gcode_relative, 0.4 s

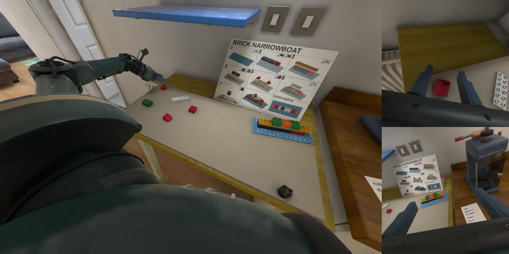R 346 -274 388, 87 33 -38, 34 -94 -5, 110. L 517 646 78, 79 -20 -59, -25 -97 0, 46. Base. Head 41 47. Camera 89 52 423, 51 45 -73, 66 -75 0

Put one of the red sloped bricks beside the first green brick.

T2 G91 G1 X-2.8 Y-1.7 Z-27.2 A-0.2 B-0.2 C-4.1 S46.0
